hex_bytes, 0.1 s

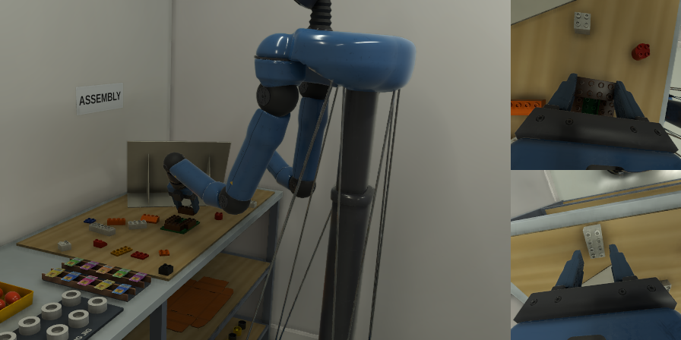R 9 622 2051, -9 100 3, -32 0 -95, 45. L -218 621 1816, 17 87 47, 94 0 -34, 62. Base. Camera 690, 1 25 97, 100 -6 0

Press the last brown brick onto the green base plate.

8008008008008008008457FF80080880080080070D800800800
